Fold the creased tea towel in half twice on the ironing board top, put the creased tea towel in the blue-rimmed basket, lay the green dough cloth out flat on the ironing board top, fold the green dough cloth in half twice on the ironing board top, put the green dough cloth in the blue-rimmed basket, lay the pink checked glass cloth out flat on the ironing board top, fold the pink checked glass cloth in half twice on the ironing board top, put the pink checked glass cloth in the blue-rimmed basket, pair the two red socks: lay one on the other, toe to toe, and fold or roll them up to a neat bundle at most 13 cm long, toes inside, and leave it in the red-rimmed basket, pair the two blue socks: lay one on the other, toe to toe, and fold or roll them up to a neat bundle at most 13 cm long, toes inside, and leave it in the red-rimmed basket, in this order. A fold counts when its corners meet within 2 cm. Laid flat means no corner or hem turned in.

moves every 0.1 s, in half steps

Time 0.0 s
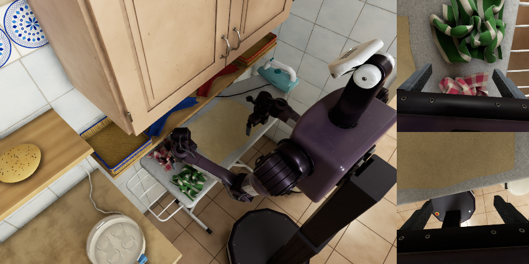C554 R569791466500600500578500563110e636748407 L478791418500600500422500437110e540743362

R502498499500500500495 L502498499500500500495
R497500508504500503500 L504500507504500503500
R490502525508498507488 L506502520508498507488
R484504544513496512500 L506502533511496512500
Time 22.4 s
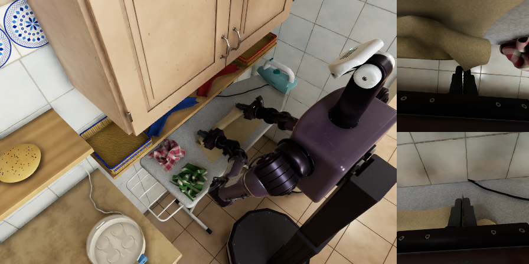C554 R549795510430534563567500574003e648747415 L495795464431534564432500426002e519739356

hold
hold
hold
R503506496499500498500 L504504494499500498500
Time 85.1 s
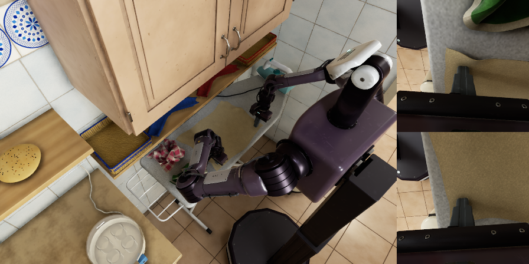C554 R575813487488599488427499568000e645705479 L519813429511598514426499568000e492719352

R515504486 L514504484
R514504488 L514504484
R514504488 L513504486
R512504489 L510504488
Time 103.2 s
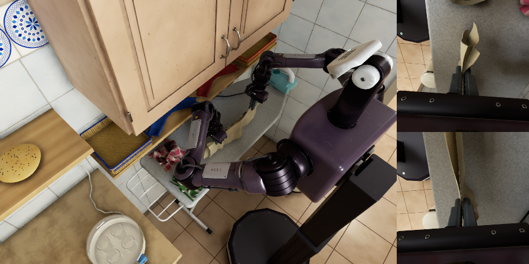C554 R566783492488598487426500567003e643695482 L517783439511599513426500568003e489712360

R528494475 L525496474e487482491
R531496473 L528496470e487482491
R532496470 L529496469e487482493
R532496470 L531496468e487482493
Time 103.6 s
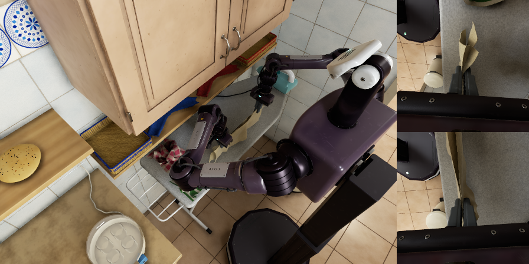C554 R572782487488598487426500567003e650695482 L523782434511599513426500568003e486708358

R534496469 L533496468e488482495
R535498467 L532496466e488480495
R536498466 L536496464e491482496
R540498464 L537498463e492484497
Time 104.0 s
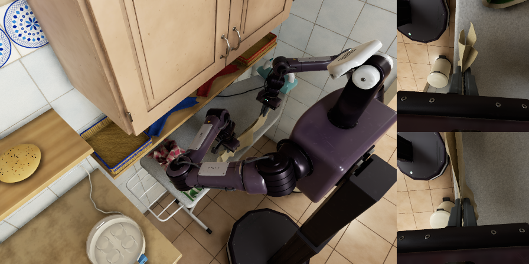C554 R580781480488598487426500567003e658694480 L531781427511599513426500568003e484704356

R539498462 L537498463e492482502
R536498466 L536498466e494488501
R530498471 L532498470e500500500
R524500477 L524500477e499502498
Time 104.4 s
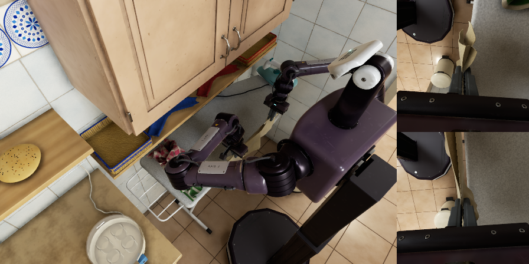C554 R587781473488598487426500567003e666692478 L539781420511599513426500568003e483702356

R516500483 L514500484
hold
hold
hold
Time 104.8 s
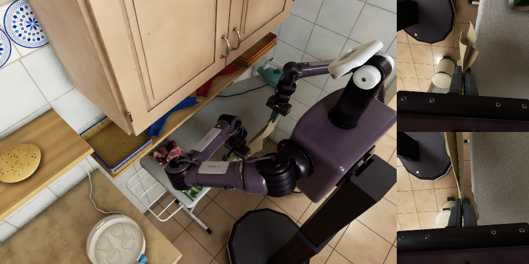C554 R589781471488598487426500567003e668692477 L540781418511599513426500568003e483702356

hold
hold
hold
hold
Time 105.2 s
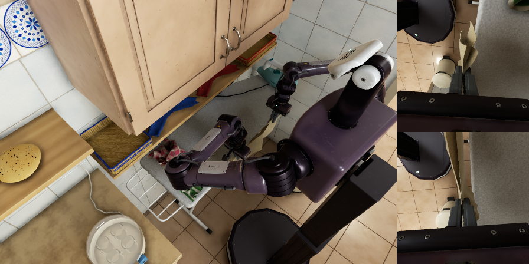C554 R589781471488598487426500567003e668692477 L540781418511599513426500568003e483702356

hold
hold
hold
hold
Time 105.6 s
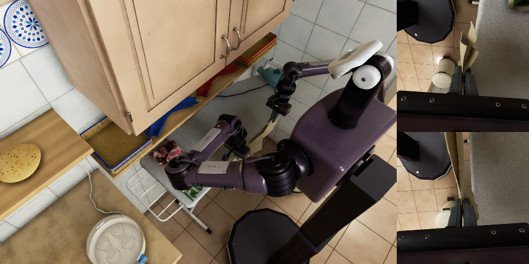C554 R589781471488598487426500567003e668692477 L540781418511599513426500568003e483702356

hold
hold
hold
R501500497 L501500497
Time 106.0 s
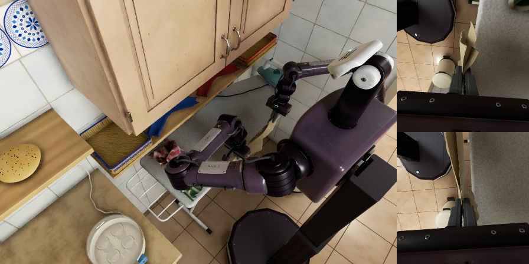C554 R589781471488598487426500567003e668692477 L540781418511599513426500568003e483702356

R501508497 L501508497
R502518499 L501518497
R502526499502500499500 L501528497
R502532499 L502534499498500501500
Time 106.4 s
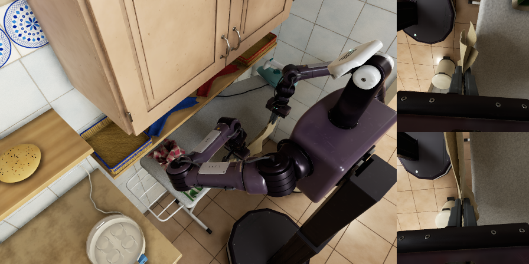C554 R589786471489599488426500567003e667693477 L541786418511599512426500568003e484703356

R500536500502502499500 L502536499
R500538500504500498500 L499536498499500503500
R502534499504500498500 L499534498499500503500
R501532497 L499532498
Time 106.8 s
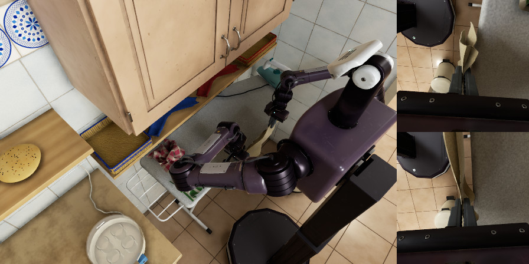C554 R590794472490599489426500568003e665697477 L541794419510599511426500568003e486707357

R498528501502500499500 L497528499
R496524502 L496526502499500503500
R488522508 L487524509
R480522519 L480520519500500500500
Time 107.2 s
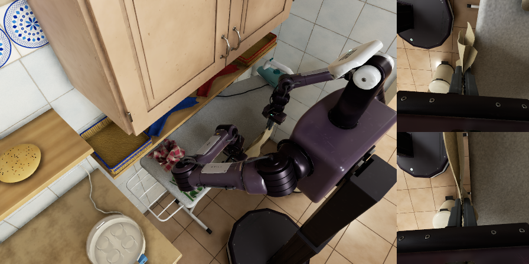C554 R588800473491599489426500568003e662700477 L539801420509599510426500568003e487709358

R474518524 L476518523
R472516528 L472516525
R473514527 L471514526
R474510524 L472512525
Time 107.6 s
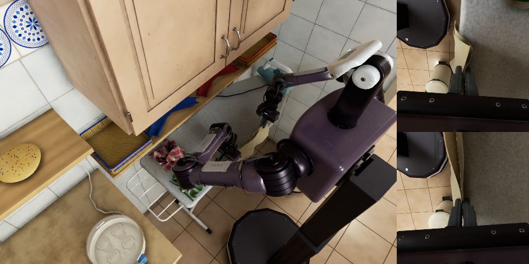C554 R581805480491599489426500568003e655703478 L533805427509599510426500568003e488710360

R474508524 L476508523
R476508523e462502506 L476506523
R476506523 L474508524
R474506524 L474508524
